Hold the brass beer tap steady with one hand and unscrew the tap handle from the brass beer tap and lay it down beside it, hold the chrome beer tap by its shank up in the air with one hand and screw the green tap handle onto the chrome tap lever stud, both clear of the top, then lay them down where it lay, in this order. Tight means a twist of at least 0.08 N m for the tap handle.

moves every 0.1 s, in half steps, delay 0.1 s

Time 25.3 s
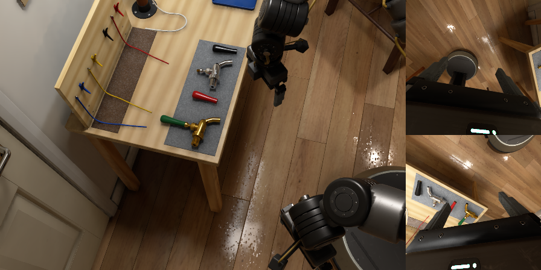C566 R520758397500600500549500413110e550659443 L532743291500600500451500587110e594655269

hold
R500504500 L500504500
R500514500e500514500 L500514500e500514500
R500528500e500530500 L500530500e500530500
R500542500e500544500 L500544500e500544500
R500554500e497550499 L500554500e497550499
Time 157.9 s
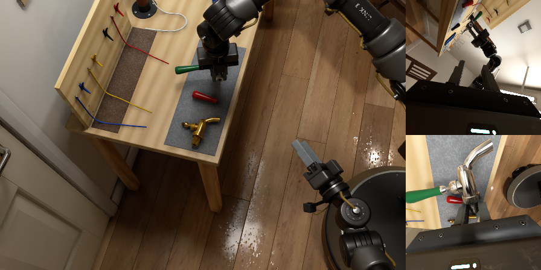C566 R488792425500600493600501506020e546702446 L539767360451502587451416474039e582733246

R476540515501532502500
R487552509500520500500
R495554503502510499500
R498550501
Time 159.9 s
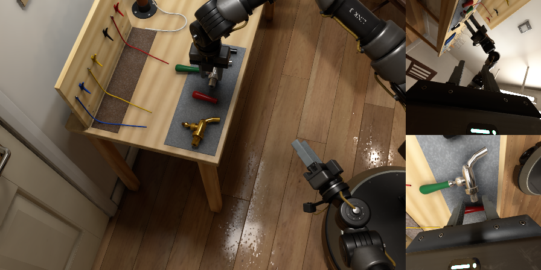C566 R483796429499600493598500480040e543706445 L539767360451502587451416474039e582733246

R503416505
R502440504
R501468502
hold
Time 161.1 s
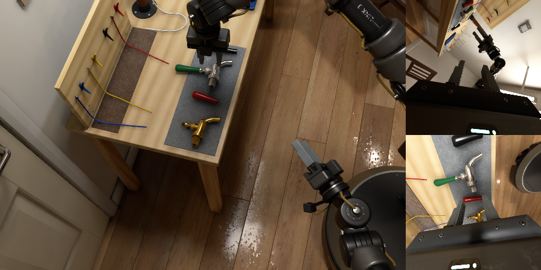C566 R483778430499600494598500480040e546696441 L539766360451502587451416474039e582733246

done
